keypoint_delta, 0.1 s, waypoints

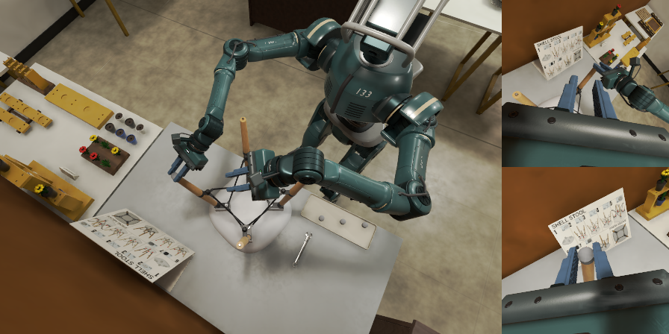R -302 823 339, -65 53 -54, -64 -1 77, 24. L -84 630 237, -82 57 6, -9 -24 97, 25. Base. Camera 2003, -5 91 40, 100 6 0

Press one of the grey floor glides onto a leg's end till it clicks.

R500496500485500518516500482 L500499501501502499501501499 B500499500
